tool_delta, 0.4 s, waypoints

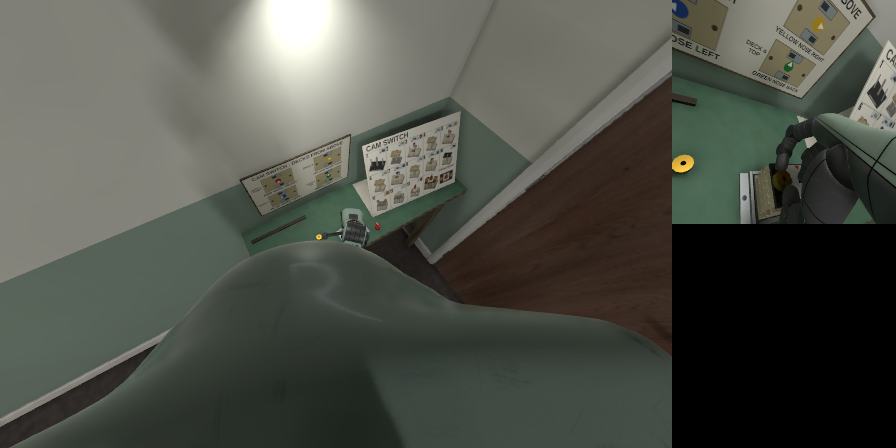R 49 891 431, 0 100 3, 9 -3 100, 1, tips 11 41 129, 34 70 131, 8 53 85, -13 49 75. Camera 965, 0 89 45, 100 0 0

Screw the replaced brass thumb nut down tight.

R500500501500500500499t511504497i492495496m500500499r500500499
